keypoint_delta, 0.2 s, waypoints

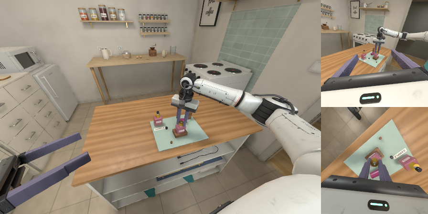R 122 451 443, 0 100 0, -86 0 51, 28. L -228 269 173, 71 10 69, 69 -29 -67, 128. Camera 1354, 0 60 80, 100 0 0

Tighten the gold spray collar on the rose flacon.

R500502500470500507530500493 L500500500
